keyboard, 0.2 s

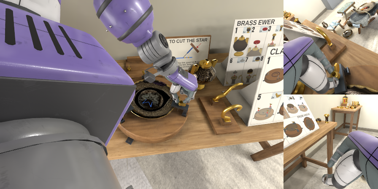R 420 378 -81, 0 79 61, 94 -21 26, 8, tips 15 30 124, 16 63 126, 6 43 74, -10 40 66. L 145 375 286, 7 100 -2, -98 8 20, 2, tips 16 -34 123, 16 -58 124, 6 -45 63, -11 -44 56. Base. Head 56 50. Camera 483, 0 77 64, 100 0 0

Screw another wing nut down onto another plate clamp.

L> e8 x2 thumb 1 -3 -2 index 1 3 -3
